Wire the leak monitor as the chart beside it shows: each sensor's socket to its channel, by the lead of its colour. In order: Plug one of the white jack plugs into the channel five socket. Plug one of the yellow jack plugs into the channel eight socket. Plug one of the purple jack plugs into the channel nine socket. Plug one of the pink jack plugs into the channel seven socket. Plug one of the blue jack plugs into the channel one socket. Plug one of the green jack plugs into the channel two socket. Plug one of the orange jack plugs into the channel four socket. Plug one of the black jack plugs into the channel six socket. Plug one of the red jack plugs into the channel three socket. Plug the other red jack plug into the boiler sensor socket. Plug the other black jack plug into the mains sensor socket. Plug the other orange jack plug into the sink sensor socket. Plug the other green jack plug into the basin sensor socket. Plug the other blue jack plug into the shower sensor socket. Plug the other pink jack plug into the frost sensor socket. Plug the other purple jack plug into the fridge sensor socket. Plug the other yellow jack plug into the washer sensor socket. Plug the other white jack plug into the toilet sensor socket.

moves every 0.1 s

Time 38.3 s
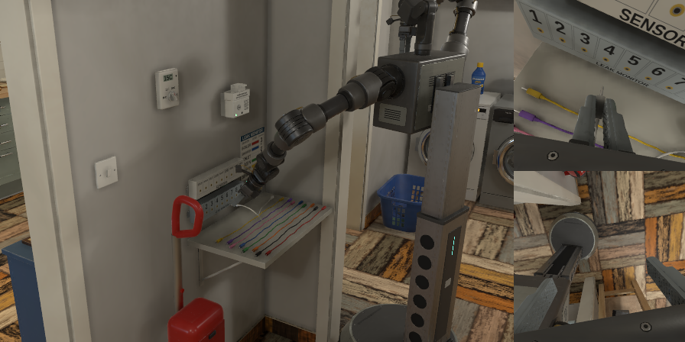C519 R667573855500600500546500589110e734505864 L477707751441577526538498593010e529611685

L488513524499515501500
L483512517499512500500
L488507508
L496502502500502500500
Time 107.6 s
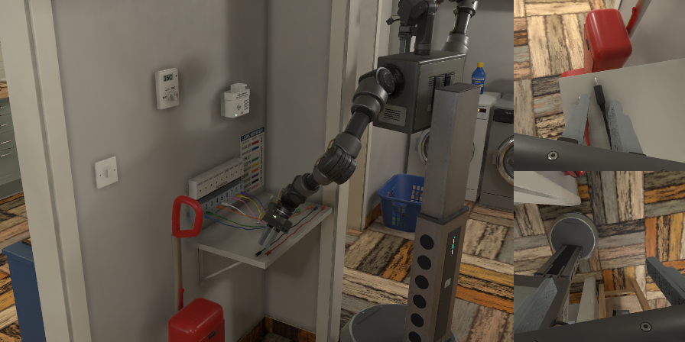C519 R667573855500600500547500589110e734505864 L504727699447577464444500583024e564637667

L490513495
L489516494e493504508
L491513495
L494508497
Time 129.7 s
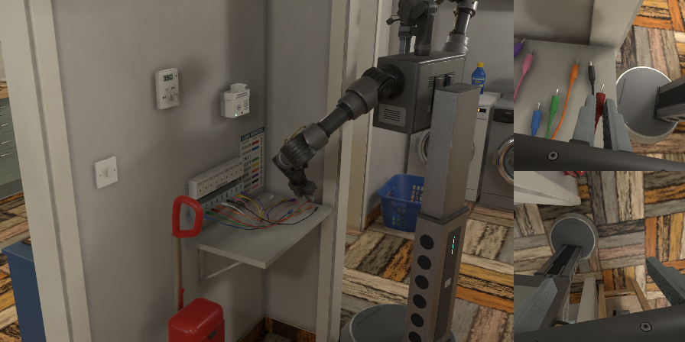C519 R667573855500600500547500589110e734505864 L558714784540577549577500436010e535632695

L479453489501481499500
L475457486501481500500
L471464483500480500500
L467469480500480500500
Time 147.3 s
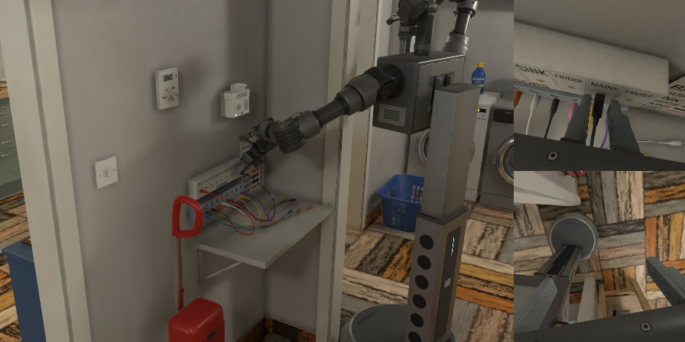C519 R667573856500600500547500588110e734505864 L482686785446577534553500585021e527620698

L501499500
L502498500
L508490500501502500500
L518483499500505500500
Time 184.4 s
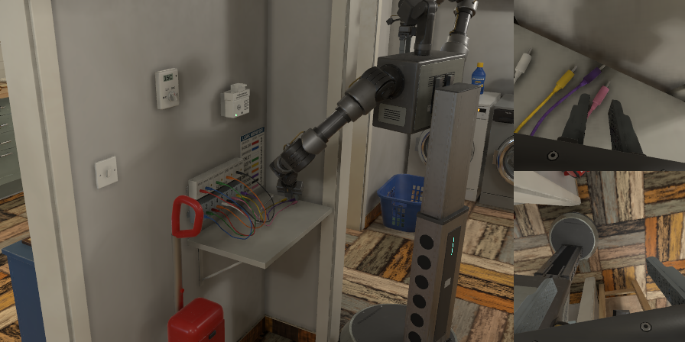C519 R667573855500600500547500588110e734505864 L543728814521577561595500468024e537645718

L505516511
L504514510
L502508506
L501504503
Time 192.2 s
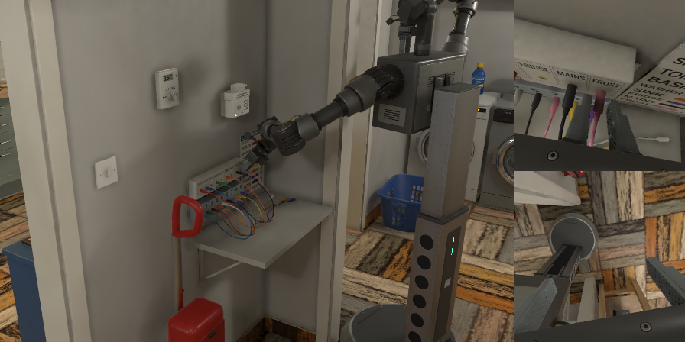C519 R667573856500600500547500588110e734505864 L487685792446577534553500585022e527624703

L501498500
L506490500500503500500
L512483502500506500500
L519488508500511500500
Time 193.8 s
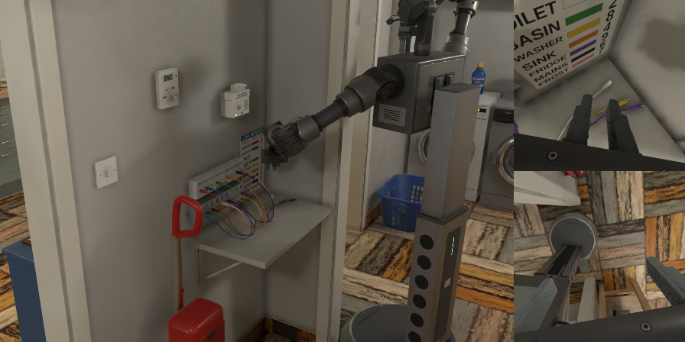C519 R667573856500600500547500588110e734505864 L517691810489577563599500517019e528627704

L516519511500520500500
L515521510500520500500
L514522510500519500500
L514523510500519499500
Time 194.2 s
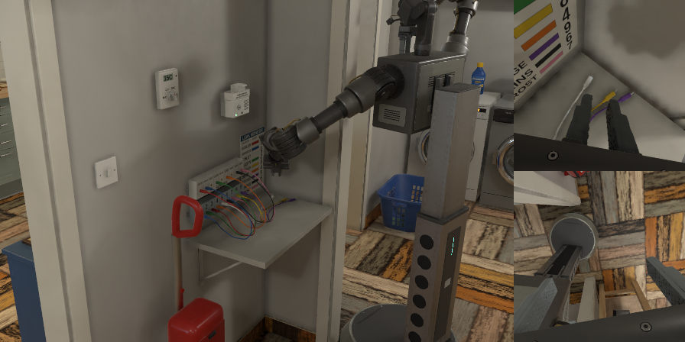C519 R667573855500600500547500588110e734505864 L524699814507577564599500489019e528631710

L514523510500520499500
L513522510500520500500
L514523509500520500500
L513523508500519500500
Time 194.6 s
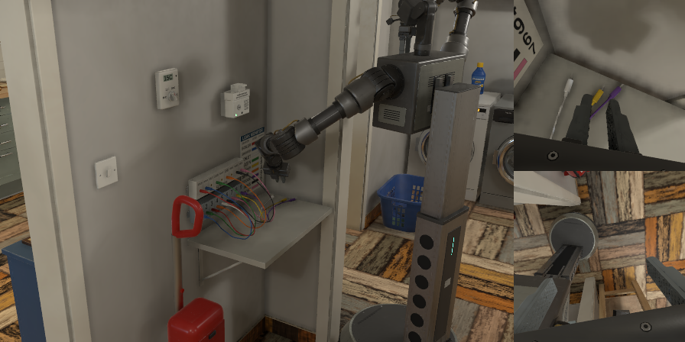C519 R667573856500600500547500588110e734505864 L529709818525577559592500462019e528634721

L513523509500520500500
L513522508500520501500
L513523508499520501500
L512524506499519500500
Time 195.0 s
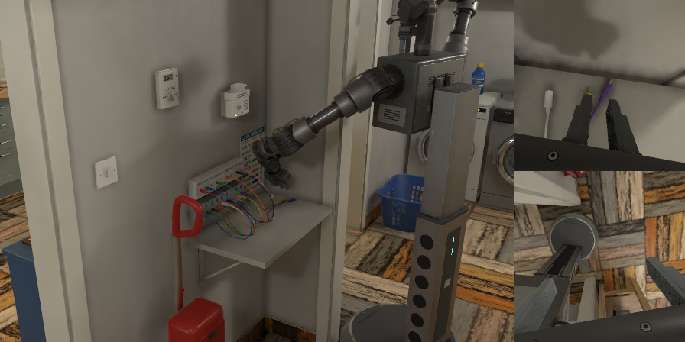C519 R667573855500600500547500588110e734505864 L534717820538577552580500440019e529636736

L512523506500519500500
L510520504500516500500
L507515503500512500500
L503508501499507501500
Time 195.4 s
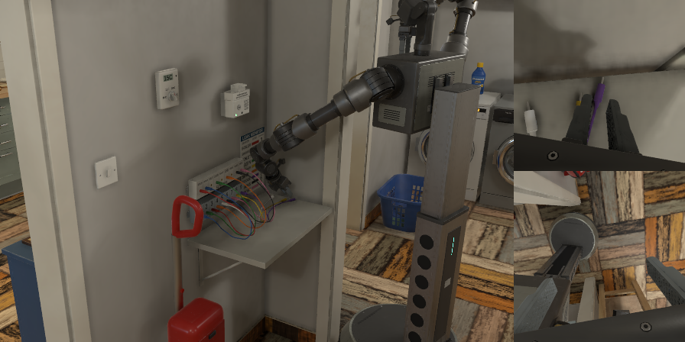C519 R667573856500600500547500588110e734505864 L539727823551576540562500421019e532636753

hold
hold
hold
hold
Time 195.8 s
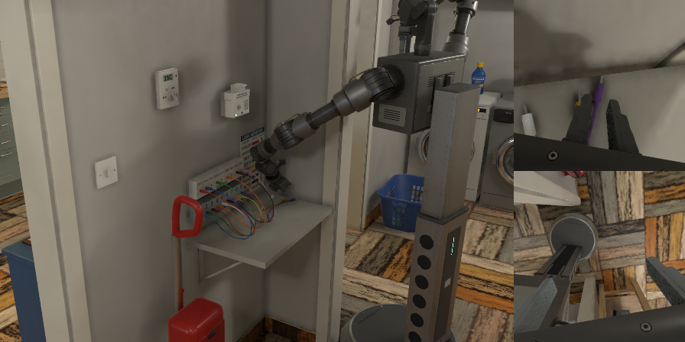C519 R667573855500600500547500588110e734505864 L539727823551577538560500420019e532636755

hold
L503504502500503499500
L505507503500506499503
L506510505500507500500
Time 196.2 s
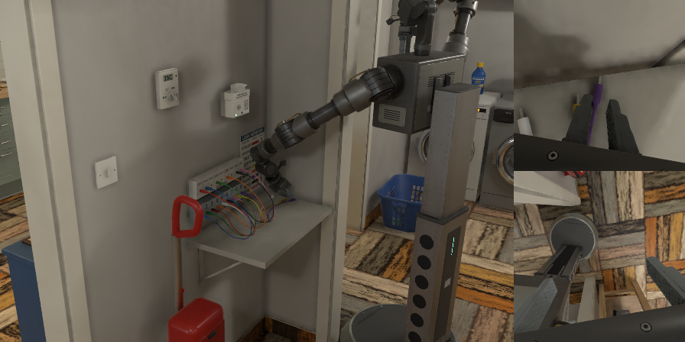C519 R667573855500600500547500588110e734505864 L540729823553577536557499418019e534636760

L506510506500505500500
L507511505500503500500
L506510504
L504507503
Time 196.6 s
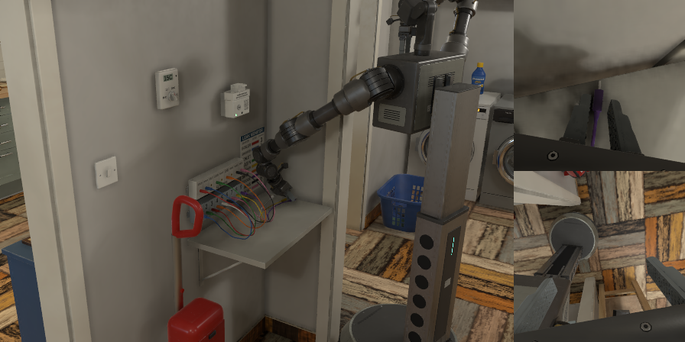C519 R667573856500600500547500588110e734505864 L543733825555576533552500415022e539637769

L502504502
hold
hold
hold
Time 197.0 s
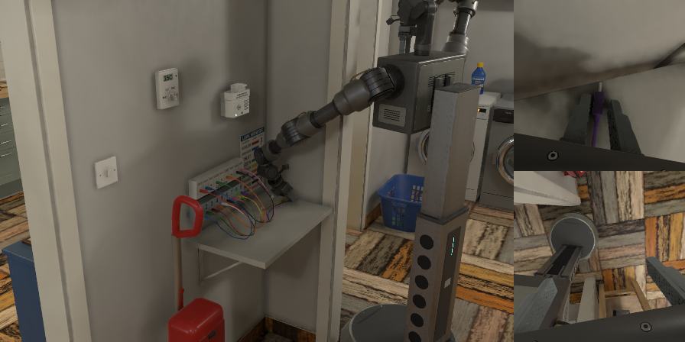C519 R667573856500600500547500588110e734505864 L543734826555577533552500415022e540638770

L500500499500500500478
hold
hold
hold
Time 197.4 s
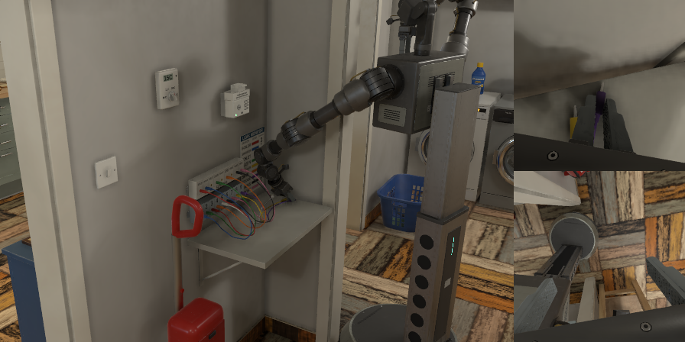C519 R667573855500600500547500588110e734505864 L543734826555577533552500415011e540638770

hold
hold
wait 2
L500487499500497500500
L499473498500493500500
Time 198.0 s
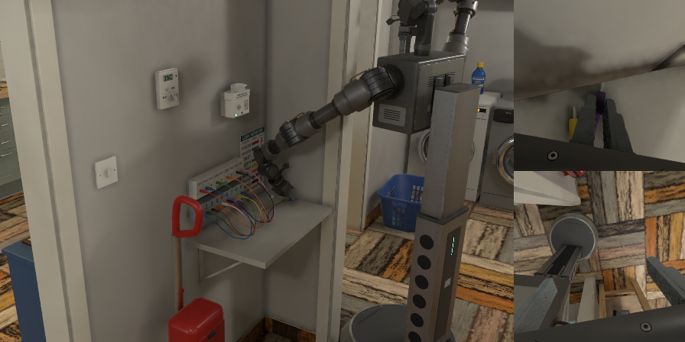C519 R667573856500600500547500588110e734505864 L544731826554577535555499416010e538637767

L494463496500487500500
L492460495501482500500e480496434
L491458494501480500500
L493458495501480500500
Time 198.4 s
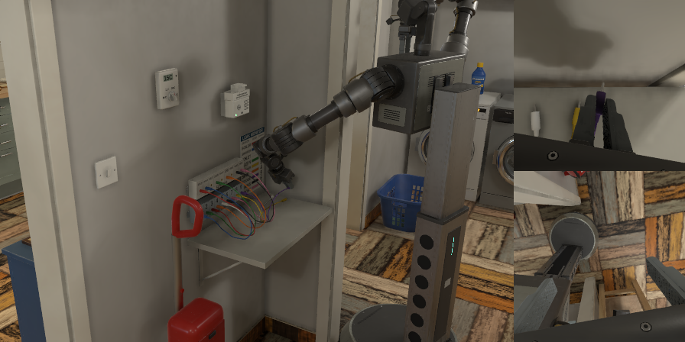C519 R667573855500600500547500588110e734505864 L540715823543577547573500432010e529636742

L493459495501479499500
L492462494501479499500
L490464492501480499500
L487467488500480500500
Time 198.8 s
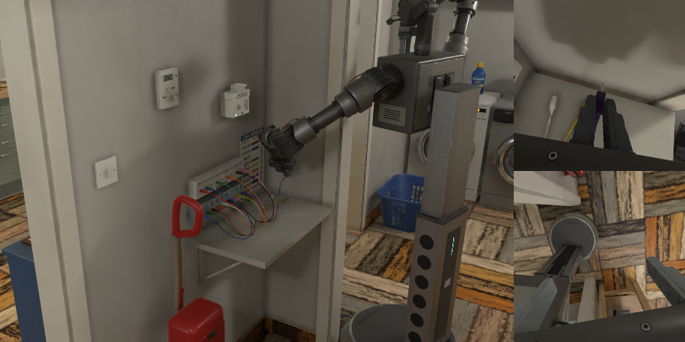C519 R667573856500600500547500588110e734505864 L536700821528577558590500456010e527633723

L484471483500480500500
L482474480500479500500
L479478477500479500500
L477481474500480500500
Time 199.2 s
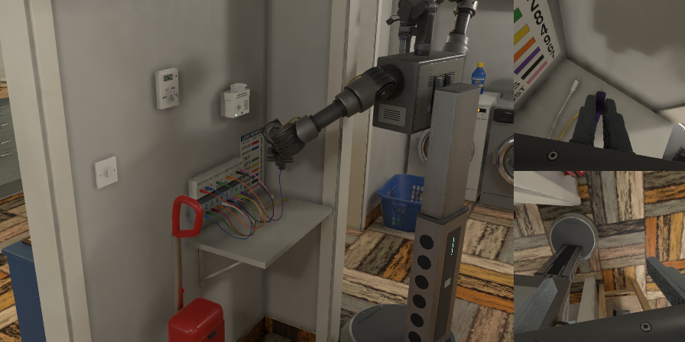C519 R667573856500600500547500588110e734505864 L528690812510577563599500484010e527628710

L475483471500480500500
L475484470501479500500
L475486470501479500500
L474487469500480500500
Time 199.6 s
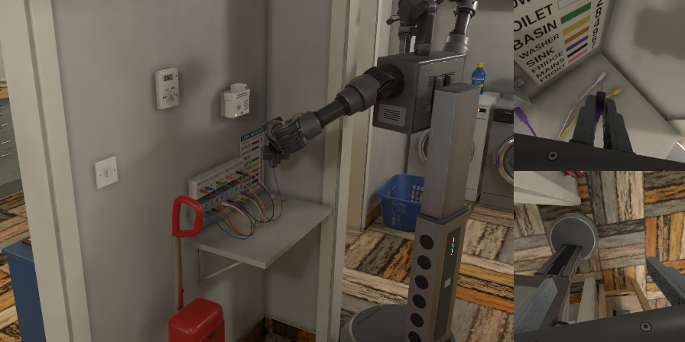C519 R667573855500600500547500588110e734505864 L518683800491577564599500513010e528621696

L474490469500480500500
L474492468500480500500
L473495467500479500500
L473496467500479500500
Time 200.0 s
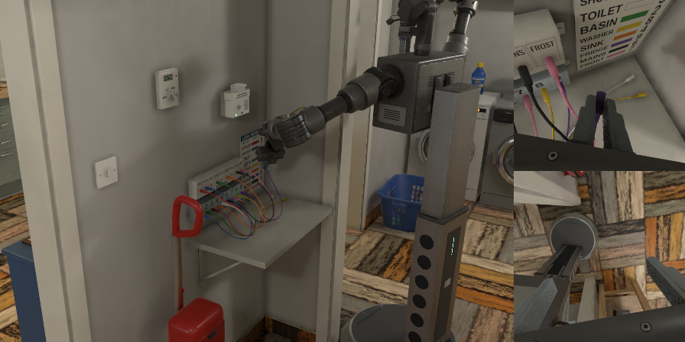C519 R667573856500600500547500588110e734505864 L508680789476577560593500537010e529613686

L473498466500479500500
L473499466500479500500
L473501468500479500500
L473503473499480500500
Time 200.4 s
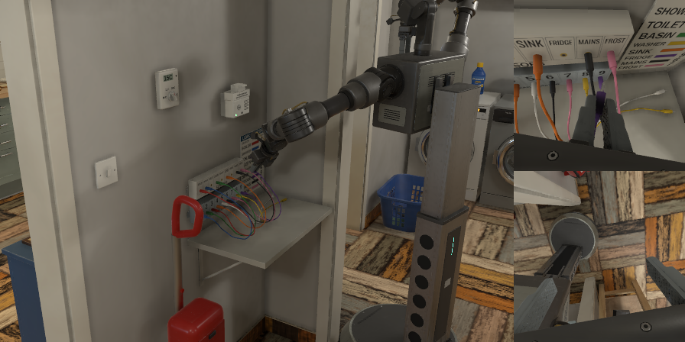C519 R667573855500600500547500588110e734505864 L495680775458577549576499565010e530606681

L471507483499479500500
L470511495500480500500e496517515
L474512505500483501500
L480511508499487501500
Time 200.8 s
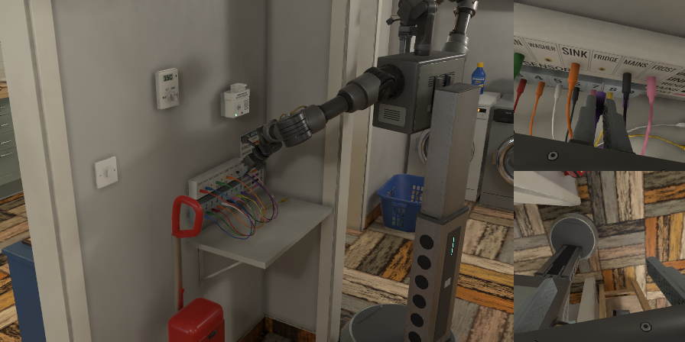C519 R667573855500600500547500588110e734505864 L484684773447577536556500583010e530611685

L489507506499493500500
L496502502500497500500
hold
hold
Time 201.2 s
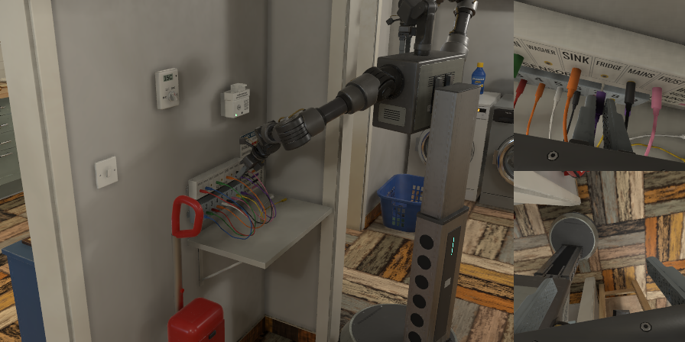C519 R667573856500600500547500588110e734505864 L482685774445577534552500585010e529615688

hold
hold
L498499502
L496499503
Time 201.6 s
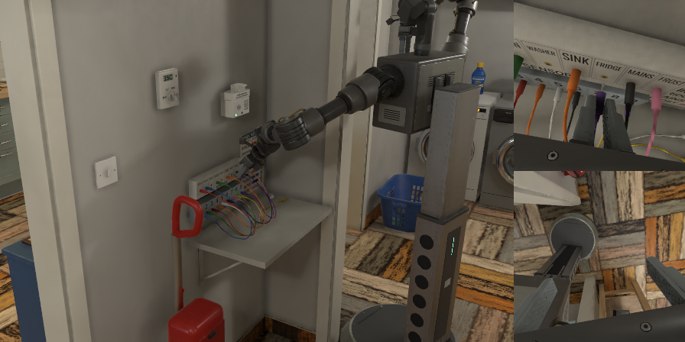C519 R667573856500600500547500588110e734505864 L482685774445577534553500585010e529615688

L494499504
L493499504
L492499505
L490500506
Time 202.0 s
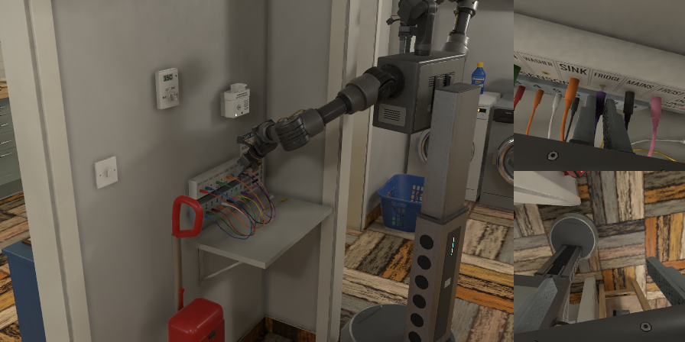C519 R667573855500600500547500588110e734505864 L479685776446577534553500585010e528616690

L489500507
L489500507500500500500
L488500507
L487500507
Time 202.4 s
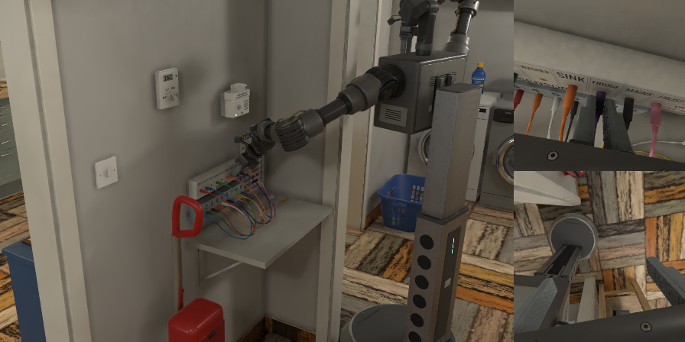C519 R668573855500600500547500588110e734505864 L477685777447578533553500585010e528618693

L489500506
hold
L493500503
L497500501
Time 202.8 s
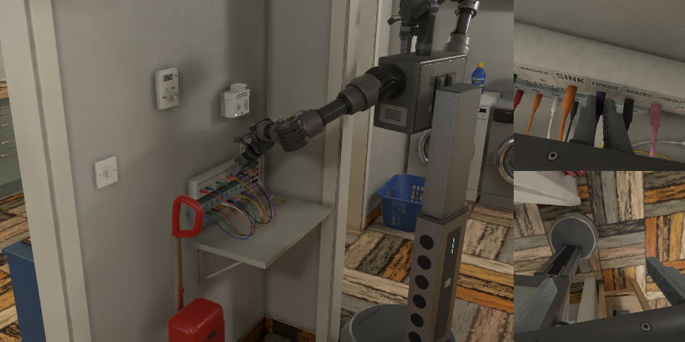C519 R668573855500600500547500588110e734505864 L477685777447578533553500585010e528618693

L500500500
L502500499
hold
hold
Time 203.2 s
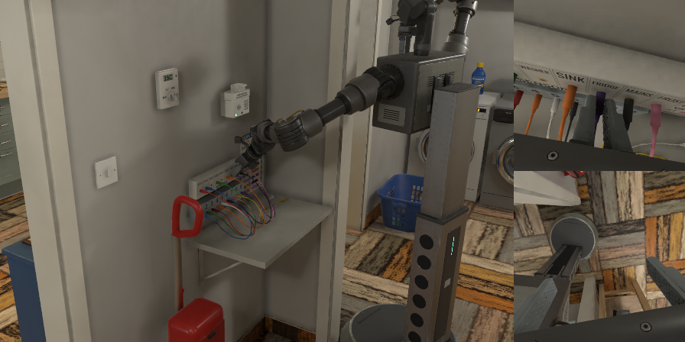C519 R667573856500600500547500588110e734505864 L477685777446577534553500585010e528617692

L502500499500500500512
hold
R500500500
hold
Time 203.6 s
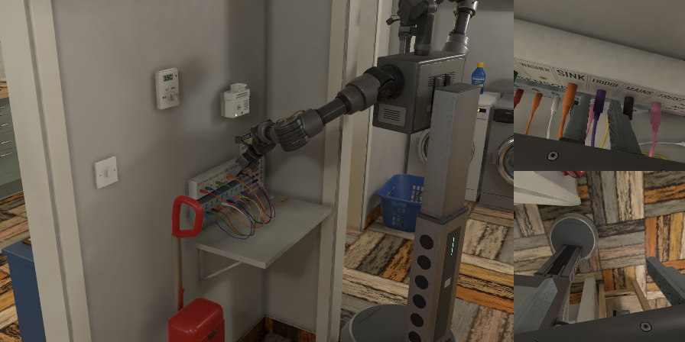C519 R667573856500600500547500588110e734505864 L478685777446577534553500585022e528617691

L501498501500501500500
L508490502500503500500
L518483503500506500500
R501500500 L530488509500511500500
